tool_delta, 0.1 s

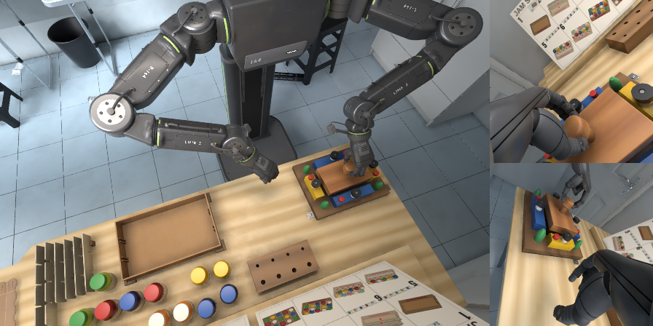R 58 770 336, 0 100 0, 93 0 -37, 25, tips 13 13 104, 13 66 105, 5 36 62, -8 34 56, -18 33 49. L 334 764 357, -1 100 1, -33 -1 94, 28, tips 14 -19 104, 20 -59 105, 6 -60 105, -8 -36 47, -18 -35 43. Base. Camera 845, -1 90 44, 100 1 0

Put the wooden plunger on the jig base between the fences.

R500500500500500500501t500499500i500501500m500500500r500500500l500500500 L500500506500500500485t501471490i498514496m499514495r500500500l500500500 B500500500
